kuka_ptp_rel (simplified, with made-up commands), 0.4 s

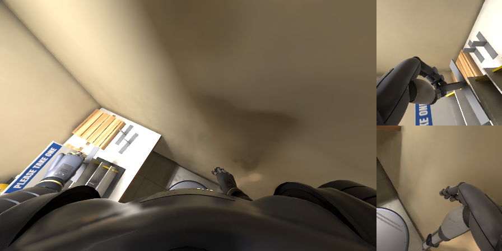R joints -57 12 -15 132 -12 -39 21, 174 -142 899, -6 11 -99, 100 8 -5, 96, tips 15 -12 123, 21 106 124, 4 106 125, -13 107 122, -28 104 102. L joints -66 17 39 139 31 -24 -41, 253 464 1061, 37 60 -70, -90 43 -11, 0, tips 15 -41 125, 24 -55 125, 7 -54 125, -10 -43 56, -22 -42 51. Torso joints 890. Base. Camera 116 0 1585, 50 -1 -87, -2 -100 0

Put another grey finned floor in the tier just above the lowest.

R: PTP_REL {A1 0.10, A2 -0.28, A3 -0.17, A4 -0.13, A5 -0.30, A6 -0.07, A7 -0.08}
L: PTP_REL {A1 -0.11, A2 -14.37, A3 7.57, A4 -3.71, A5 40.97, A6 -1.32, A7 -45.19}
